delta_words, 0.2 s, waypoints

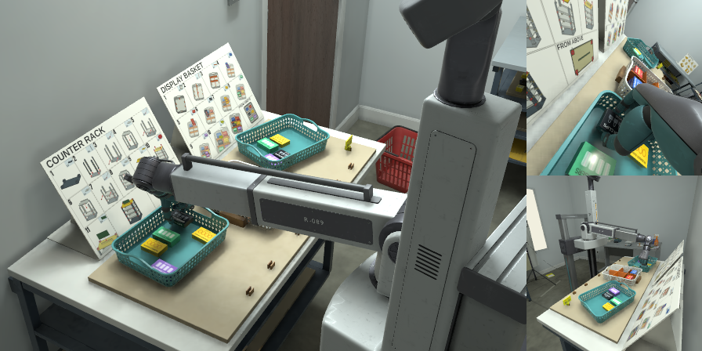R -229 1081 1391, -1 100 -2, 55 3 84, 14, tips 15 23 122, 15 72 123, 7 32 74, -8 28 67, -17 30 58. Base. Camera 1139, 1 56 83, 100 -1 0

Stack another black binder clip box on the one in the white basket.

R right 2 up 41 away 1 tipaway 0 close 14t501516496i502484497m500500498r500500496l500501500
